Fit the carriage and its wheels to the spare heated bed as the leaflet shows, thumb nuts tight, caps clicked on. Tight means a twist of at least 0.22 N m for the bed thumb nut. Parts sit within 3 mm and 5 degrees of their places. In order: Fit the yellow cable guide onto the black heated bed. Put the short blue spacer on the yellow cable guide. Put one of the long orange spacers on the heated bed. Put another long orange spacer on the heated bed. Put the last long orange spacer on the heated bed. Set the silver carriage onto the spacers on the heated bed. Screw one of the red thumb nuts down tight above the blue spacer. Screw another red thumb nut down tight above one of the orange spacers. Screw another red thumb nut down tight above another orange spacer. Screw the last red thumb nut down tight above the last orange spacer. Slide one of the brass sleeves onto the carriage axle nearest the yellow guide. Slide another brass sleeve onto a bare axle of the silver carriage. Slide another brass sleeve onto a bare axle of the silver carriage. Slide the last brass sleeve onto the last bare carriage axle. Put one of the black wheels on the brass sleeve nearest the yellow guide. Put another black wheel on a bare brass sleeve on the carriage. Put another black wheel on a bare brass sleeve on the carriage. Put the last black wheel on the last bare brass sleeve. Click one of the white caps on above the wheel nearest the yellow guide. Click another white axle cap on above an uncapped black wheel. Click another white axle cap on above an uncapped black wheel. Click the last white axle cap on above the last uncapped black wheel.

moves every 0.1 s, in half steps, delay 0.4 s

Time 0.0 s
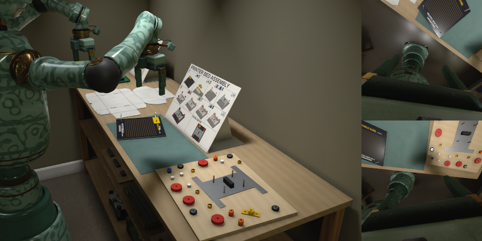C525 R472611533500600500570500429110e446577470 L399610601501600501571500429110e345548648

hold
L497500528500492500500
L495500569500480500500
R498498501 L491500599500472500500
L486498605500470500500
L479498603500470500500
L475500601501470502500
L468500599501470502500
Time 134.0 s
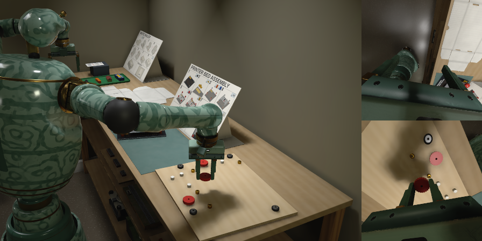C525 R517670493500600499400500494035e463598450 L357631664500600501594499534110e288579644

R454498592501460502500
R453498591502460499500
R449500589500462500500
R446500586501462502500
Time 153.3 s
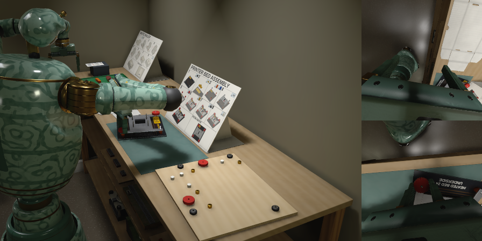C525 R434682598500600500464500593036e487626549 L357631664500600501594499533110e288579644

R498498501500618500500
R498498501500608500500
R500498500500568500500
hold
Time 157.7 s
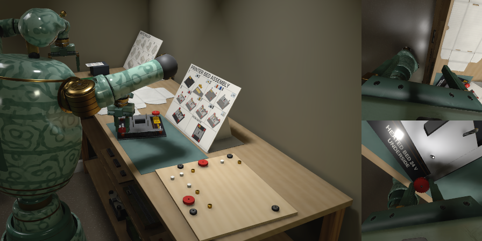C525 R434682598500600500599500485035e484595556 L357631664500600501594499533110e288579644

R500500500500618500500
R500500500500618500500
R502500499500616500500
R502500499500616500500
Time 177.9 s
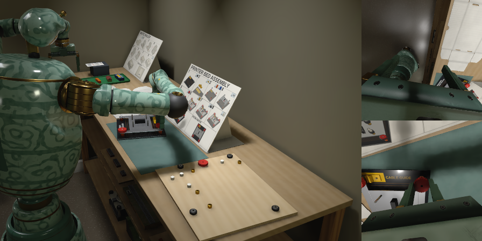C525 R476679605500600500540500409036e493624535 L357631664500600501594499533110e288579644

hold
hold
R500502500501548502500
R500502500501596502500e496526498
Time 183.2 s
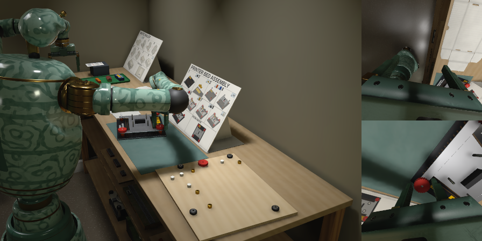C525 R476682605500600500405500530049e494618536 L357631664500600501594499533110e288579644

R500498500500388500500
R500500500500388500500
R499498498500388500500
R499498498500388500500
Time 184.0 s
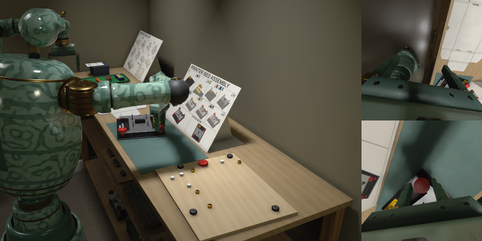C525 R476681605500600500482500402049e494611537 L357631664500600501594499533110e288579644

R499498498500458500460
R499498498500490500464
hold
R499498498500526500500
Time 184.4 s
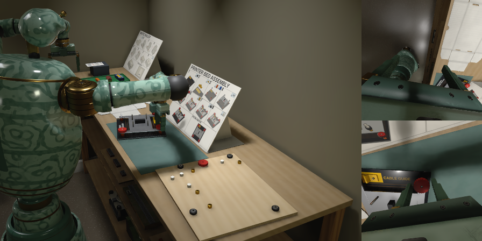C525 R476681605500600500560500420046e494608538 L357631664500600501594499533110e288579644

R499498498500572500500
R499498498500606500500
R499498498501616502500
R499498498501616502500
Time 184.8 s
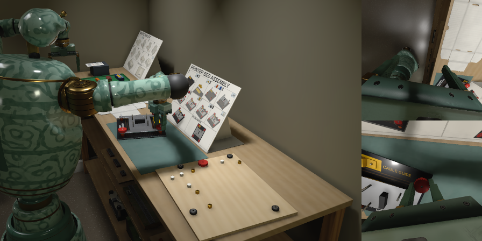C525 R476682606500600500567500425036e494608538 L357631664500600501594499533110e288579644

R499498498500616500500
R500498500501616502500
R500498500501616502500
R500498500500616500500
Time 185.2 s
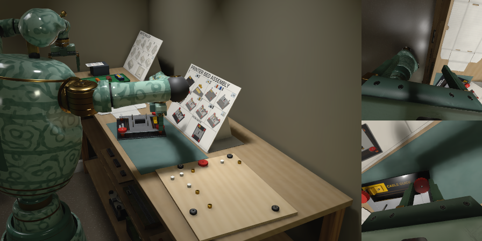C525 R476682605500600500496500400036e494611537 L357631664500600501594499533110e288579644

R500498500500616500500
R500498500500616500500
R500498500500616500500
R500498500501616502500
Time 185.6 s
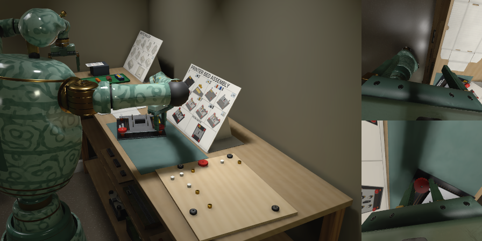C525 R476682605500600500421500438036e494615536 L357631664500600501594499533110e288579644

R500498500501616502500
R500498500500614500500
R500498500501616502500
R500498500501616502500
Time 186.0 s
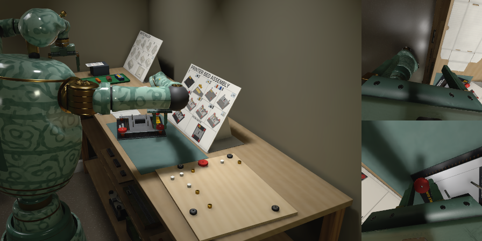C525 R476682605500600500402500521036e494619536 L357631664500600501594499533110e288579644

R500498500501616502500
R500498500501616502500
R500498500501616502500
R502498499501616502500
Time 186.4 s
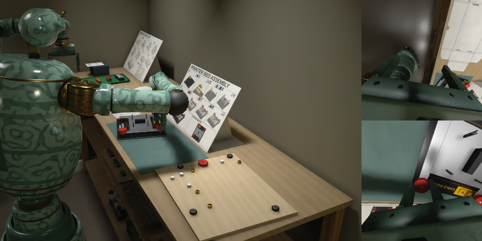C525 R476682605500600500453500588036e493624535 L357631664500600501594499534110e288579644

R502498499501616502500
R499498498500616500500
R499498498500616500500
R499498498500614500500
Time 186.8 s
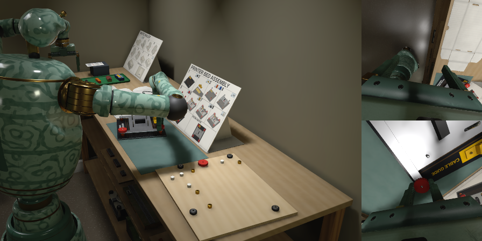C525 R476682606500600500537500593036e492629535 L357631664500600501594499533110e288579644

R499498498500614500500
R499498498501590502500
R499498498501544502500
hold
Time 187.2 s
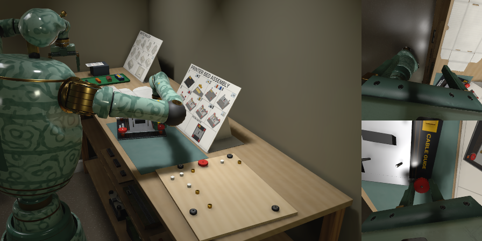C525 R476682605500600500595500532036e491634535 L357631664500600501594499533110e288579644

hold
R499498498500500500513
hold
hold
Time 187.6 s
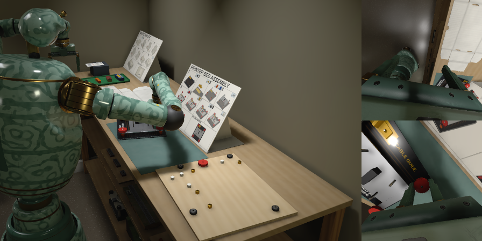C525 R476682605500600500598500481036e490637535 L357631664500600501594499533110e288579644

hold
R500498500500492500500
R500498500500452500500
R499500498500410500500
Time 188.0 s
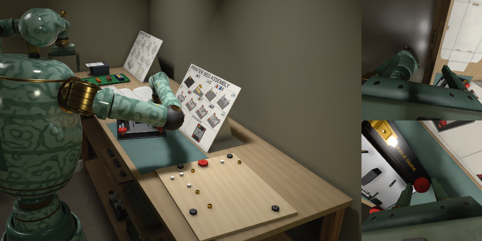C525 R476682605500600500598500480049e490637535 L357631664500600501594499533110e288579644

R499498498500392500500
R499498498500388500500
R502498499500386500500
R502498499500388500500
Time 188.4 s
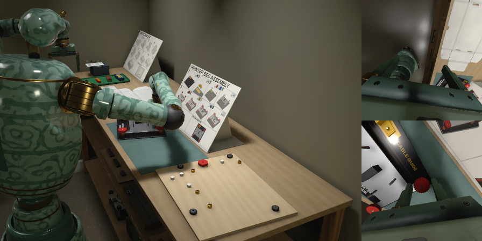C525 R476682605500600500600500505049e491634535 L357631664500600501594499533110e288579644

R500498500502388499500
R499500498502388499500
R499498498500388500500
R500498500500388500500
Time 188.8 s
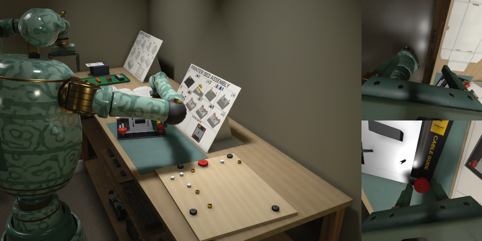C525 R476682605500600500563500578049e492629535 L357631664500600501594499533110e288579644

R500498500500388500500
R499500498502386499500
R499498498502386499500
R499498498500388500500
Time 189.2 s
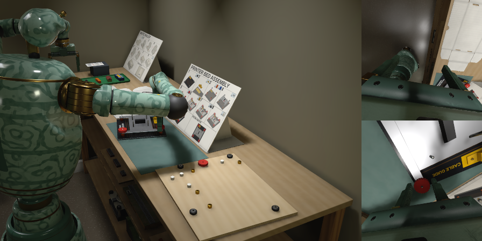C525 R476682605500600500484500599049e493624535 L357631664500600501594499533110e288579644

R500498500500388500500
R500500500500388500500
R499498498500388500500
R499498498500388500500
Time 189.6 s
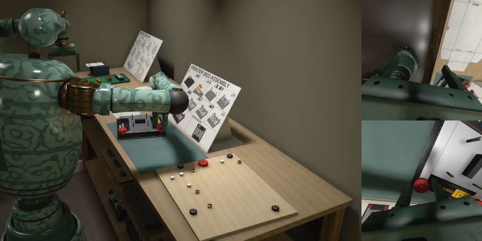C525 R476682605500600500415500553049e494619536 L357631664500600501594499533110e288579644

R500498500500386500500
R500500500500386500500
R499500498500388500500
R499498498500388500500
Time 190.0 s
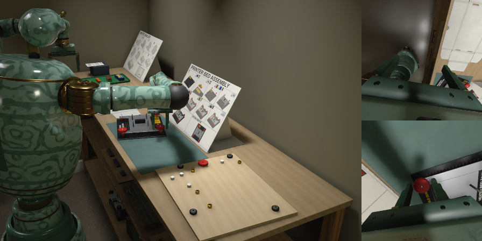C525 R476682605500600500404500472049e494615536 L357631664500600501594499533110e288579644

R500498500501388502500
R502498499500388500500
R500498497500388500500
R499498498500394500460
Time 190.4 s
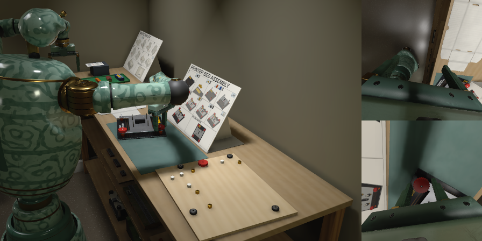C525 R476682605500600500458500409049e494611537 L357631664500600501594499533110e288579644

R500500500500434500460
R500500500500476500464
hold
R500500500500508500500
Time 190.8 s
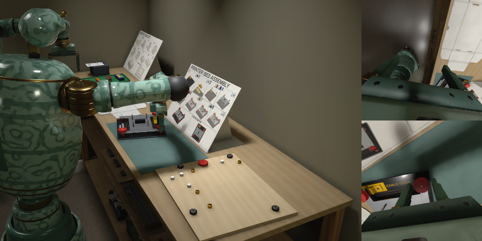C525 R476682605500600500539500408046e494608538 L357631664500600501594499533110e288579644

R500500500500548500500
R500500500500590500500
R500500500500610500500
R500500500500614500500
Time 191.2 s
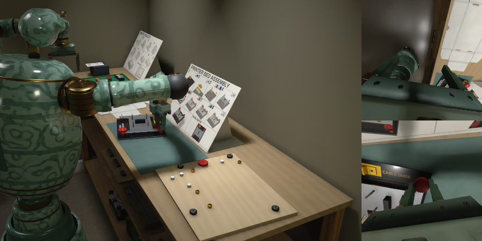C525 R476682605500600500556500417035e494608538 L357631664500600501594499533110e288579644

R499500498500614500500
R499500498500614500500
R499500498500614500500
R499500498500614500500
